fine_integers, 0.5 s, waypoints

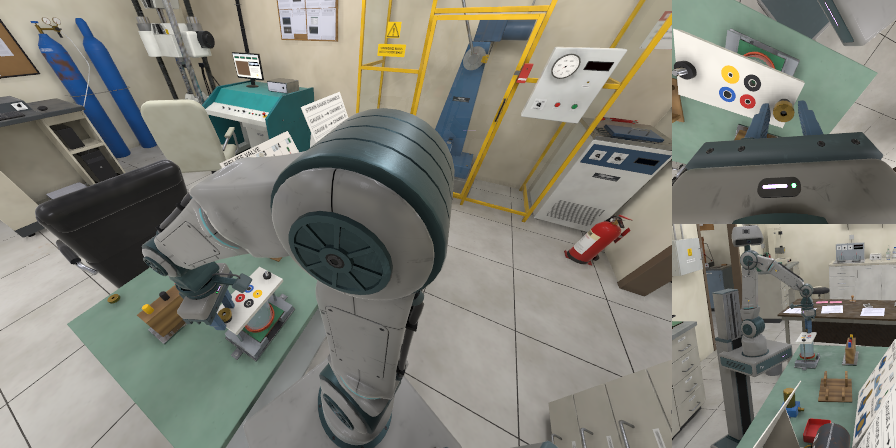R 339 163 1036, 1 -1 -100, -79 62 -1, 40. Base. Camera -8 101 1528, 61 -44 -66, -59 -81 0
33920,16345,103557,-13727,28221,-167,4001,0,0,0

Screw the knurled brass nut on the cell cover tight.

33927,16308,103539,-25969,17687,-217,4001,2,9,-1
